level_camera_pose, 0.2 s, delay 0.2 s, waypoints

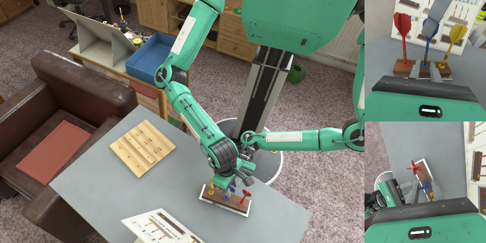R 172 869 353, 25 96 -15, -60 3 -80, 33. L 186 949 389, -46 26 -85, -88 0 48, 26. Base. Camera 1012, 0 80 60, 100 0 0
R543717338525596485440503420033 L546737347454526415412500548026 B500500500

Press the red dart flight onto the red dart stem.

R543717339527595484440503420024
